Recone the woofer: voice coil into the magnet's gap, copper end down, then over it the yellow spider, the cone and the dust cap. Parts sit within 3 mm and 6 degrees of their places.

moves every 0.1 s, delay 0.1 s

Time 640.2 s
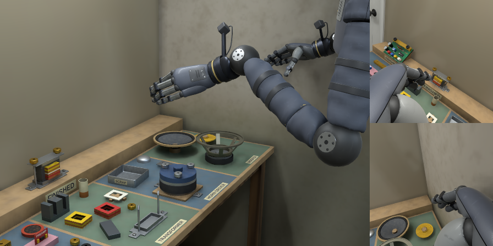C518 R582591676427566483459478589096t515488623i521606624m504606625r487607622l472604602e682570605 L494585572465560572591507540096t515512623i521394624m504394625r487393622l472396602e577591487

hold
B500500503
B500500512
B500500525
R499500499 L500500499 B500500537
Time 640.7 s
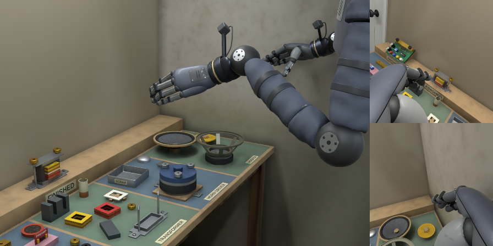C518 R579591675427566481457478588096t515488623i521606624m504606625r487607622l472604602e681570605 L494585569463560571591507542096t515512623i521394624m504394625r487393622l472396602e578591486

L500500498 B500500547
B500500556
B500500564
R499500500 L500500499 B500500570
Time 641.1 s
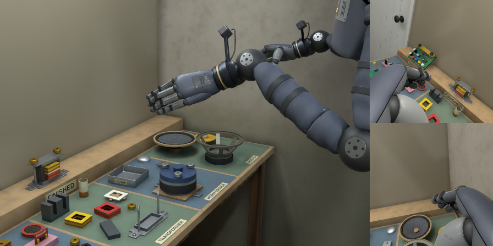C518 R561591666431566471445478580096t515488623i521606624m504606625r487607622l472604602e673570612 L493585548453560564583507555096t515512623i521394624m504394625r487393622l472396602e588591480

B500500574
B500500577
B500500577
B500500575
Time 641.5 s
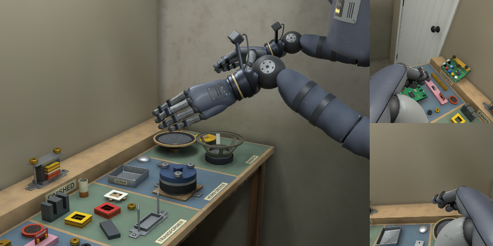C518 R536591648440566456428478566096t515488623i521606624m504606625r487607622l472604602e658570621 L497585518439560552568507573096t515512623i521394624m504394625r487393622l472396602e605591473

B500500571
R501499500 B500500565
B500500558
B500500549
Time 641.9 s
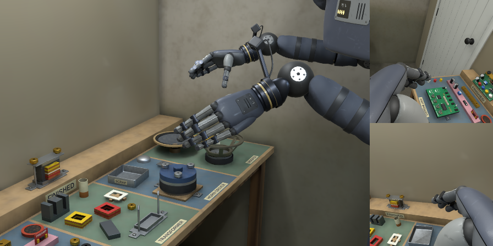C518 R518591627450566444416478549096t515488623i521606624m504606625r487607622l472604602e643570627 L507585492430560538552506585096t515512623i521394624m504394625r487393622l472396602e622591470

B500500539
L499500501 B500500528
R500500501 B500500516
R501500502 L499500502
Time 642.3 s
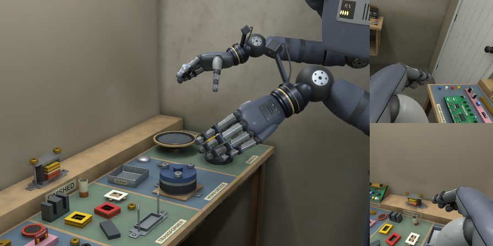C518 R511591615457566439411478539096t515488623i521606624m504606625r487607622l472604602e633570628 L515585479426560530542506590096t515512623i521394624m504394625r487393622l472396602e633591471

hold
hold
hold
hold
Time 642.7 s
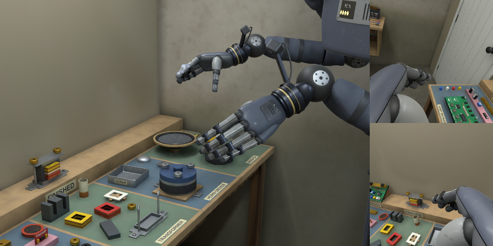C518 R511591615457566439411478539096t515488623i521606624m504606625r487607622l472604602e633570629 L515585480426560530542507591096t515512623i521394624m504394625r487393622l472396602e633592471

hold
R500503500e500503500 L500503500e500503500
R500509500e500509500 L500509500e500509500
R500516500e500516500 L500517500e500516500
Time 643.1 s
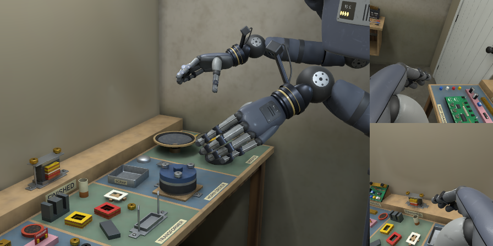C518 R511592615457566439411478539096t515488623i521606624m504606625r487607622l472604602e633570629 L515586479426560530542507591096t515512623i521394624m504394625r487393622l472396602e633592471

R500523500e500520500 L500523500e501520501
R500526500e500521499 L500526500e502521501
R500523500e500521499 L500523500e501521501
R500521500e500521500 L500521500e500521500
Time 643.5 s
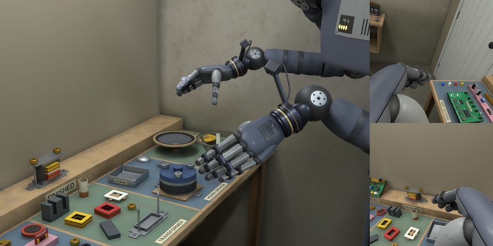C518 R511602615457566439411478539096t515488623i521606624m504606625r487607622l472604602e633578628 L515597480426560530542506591096t515512623i521394624m504394625r487393622l472396602e634600471

R500521500e500521500 L500520500e500521500
R500519500e500520500 L500519500e500520500
R500518500e500519500 L500519500e500520500
R500519500e500520500 L500519500e500520500
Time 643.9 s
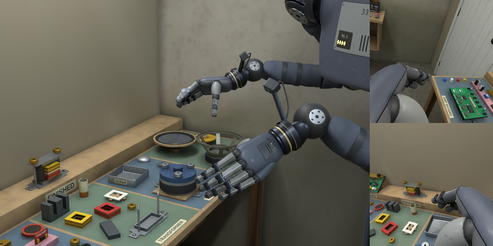C518 R511611615457566439411478539096t515488623i521606624m504606625r487607622l472604602e633587628 L515606480426560530542507591096t515512623i521394624m504394625r487393622l472396602e634609471

R500519500e500520500 L500519500e499520500
R500515500e500519501 L500514500e498520499
R500508500e500514501 L500508500e497514498
hold
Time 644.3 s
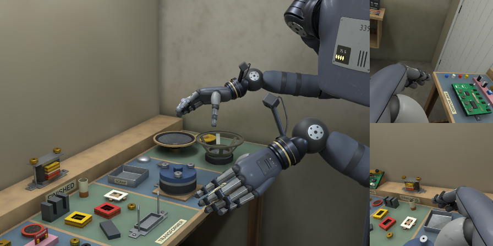C518 R511618615457566439411478539096t515488623i521606624m504606625r487607622l472604602e633596629 L515613480426560530542507591096t515512623i521394624m504394625r487393622l472396602e633618471

hold
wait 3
R500500500 L500500500
Ri501500500r500489501l500498501
Ri502500500m501500500r500458494l502476507
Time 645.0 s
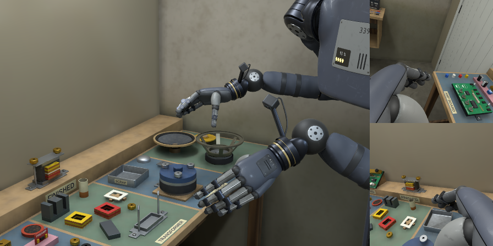C518 R511618615457566439411478539096t515488623i521606624m504606625r487607622l472604602e633598629 L515613480426560530542507591096t515512623i521394624m504394625r487393622l472396602e633619471

Ri502500500m502500500r502437467l506446496
Rm502500500r503451448l507440468
Rl505463455
Rl501490466
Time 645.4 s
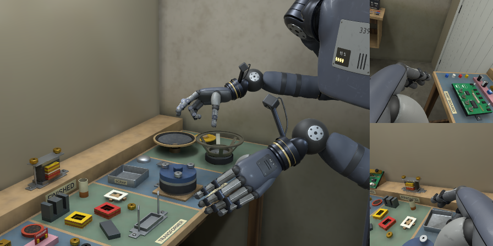C518 R511618615457566439411478539096t515488623i523605624m506606625r489542589l477548596e633598629 L515613480426560530542507591096t515512623i521394624m504394625r487393622l472396602e633619471

Rl500500486
Rt500501500i500498501m500499500r500501495l500501494
R496501499500501499500t500509501i500488501m500491500
R490503497501503498500t500511501i500486501m500488500
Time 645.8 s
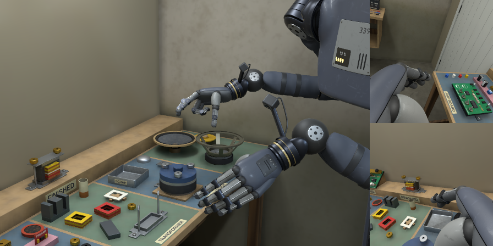C518 R511618615457566439411478539096t515488623i523605624m506606625r490540569l479538562e633598629 L515613480426560530542507591096t515512623i521394624m504394625r487393622l472396602e633619471

R481506493502506496500t500514501i501489500m500488500r500500499e480521487
R470508490502510494500t500512500i501490500m500488500e468528485
R460510488503513492500t500512500i500489500m500488500e454533484
R453512487504515490500t500513500i500489500m500488500e444532484
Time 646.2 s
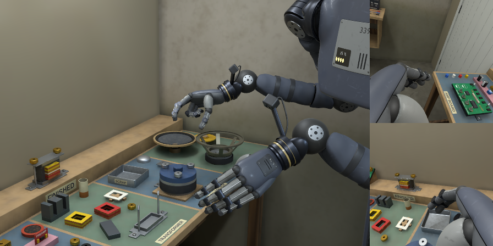C518 R503621613455570444413482547071t515504624i524589626m506591625r490540566l479539560e624606624 L515613480426560530542507591096t515512623i521394624m504394625r487393622l472396602e633619471

R450513486505516489500t500505500i500496500m500495500e437526487
R450513486505516490500t500503500i500496500m500495500e435519492
R450513486505517490500t500499500i500499500m500499500e433513492
R450513486504517490500t500508499i500495499m500495499r500500499l500500499e432509480
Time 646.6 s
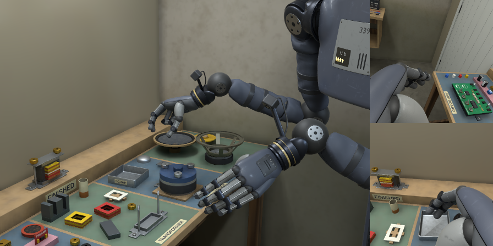C518 R481627607456579458424492565051t515513624i524579626m506580625r490540566l479539560e598618619 L514613480426560530542507591096t515512623i521394624m504394625r487393622l472396602e633619471

R450512486504516490500t500503500i500499500m500498500r500499500l501500500e433505467
R450512485504516490500t500508499i500496499m500495499r500500499l500500499e434499461
R450513484505516490500t500498500i500501500m500500501r500500501l500500501e435492461
R449513484505516490500m500501500e435483468
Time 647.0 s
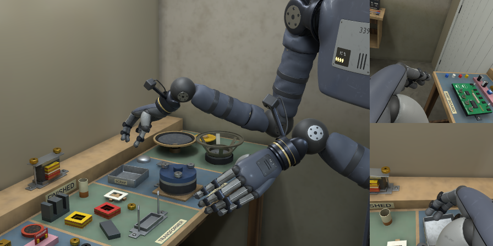C518 R459633602461588473442498581042t515519624i524576625m506576625r490540566l479539559e568620607 L515613480426560530542507591096t515512623i521394624m504394625r487393622l472396602e633619471

R451512486504515490500e437476472
R454512488503514491500e441470472
R459515488503513492500l500500499
R466519490503511493500r500500499
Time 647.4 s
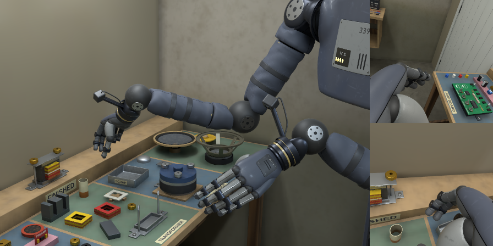C518 R438639597470595487462501592045t515516624i524577625m506577625r490540567l478539560e541610594 L514613480426560530542507591096t515512623i521394624m504394625r487393622l472396602e633619471

R474523491502508495500
R486522495501504497500
R496517499
R500510501500501500500
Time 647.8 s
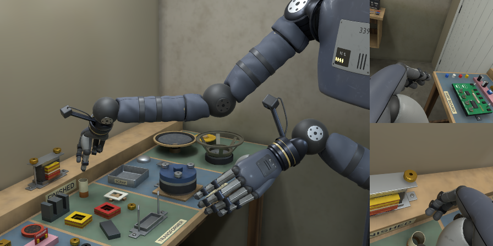C518 R427647593477597494474500596046t515516624i524577625m506577625r490540566l478539559e525596586 L514613479426560530542506591096t515512623i521394624m504394625r487393622l472396602e633619471

hold
hold
hold
hold
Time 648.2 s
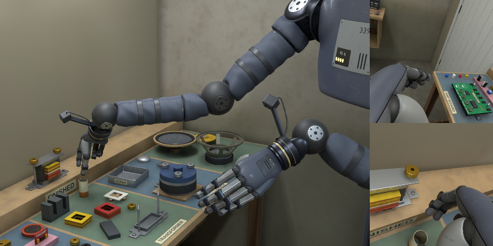C518 R427650594477597494475500597046t515516624i524577625m506577625r490540566l478539559e524595586 L515613480426560530542507591096t515512623i521394624m504394625r487393622l472396602e633619471

hold
R501504500
R501508499
R501514499
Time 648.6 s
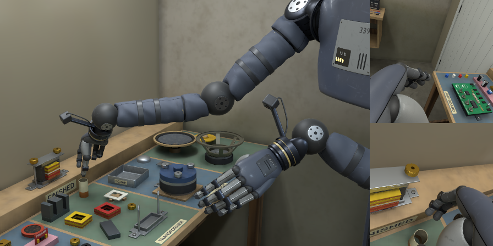C518 R427651594477597494475500597046t515516624i524577625m506577625r490540566l478539559e524595586 L515613480426560530542507591096t515512623i521394624m504394625r487393622l472396602e633619471

R501518500
R501518501
R500514501
R500510500
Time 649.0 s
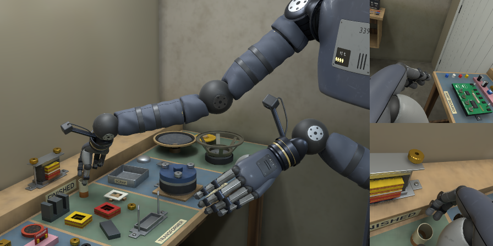C518 R427658594477597494475500597046t515516624i524577625m506577625r490540566l478539559e523594585 L514613480426560530542507591096t515512623i521394624m504394625r487393622l472396602e633619471

R500507500
hold
R501501500
R501500500
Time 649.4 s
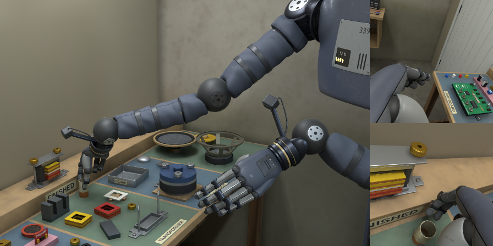C518 R427661594477597494475500597046t515516624i524577625m506577625r490540566l478539559e522592585 L515613480426560530542507591096t515512623i521394624m504394625r487393622l472396602e633619471

hold
Rt500504500i500496500m500496500
Rt500505500i500495500
Rm500496500
Rt500504500i500496500m500496500
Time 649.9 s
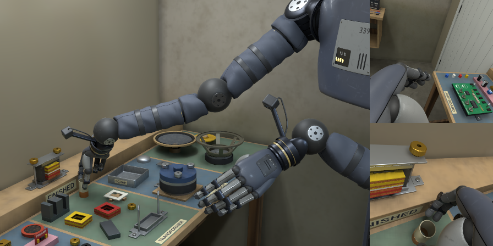C518 R427661594477597494475500597040t515519624i524573625m506574625r490540566l478539559e522593585 L515613480426560530542507591096t515512623i521394624m504394625r487393622l472396602e633619471

Rt500503500i500496500m500496500
Rt500503500i500496500m500496500
Rt500503500i500496500m500496500
Rt500503500i500496500m500496500
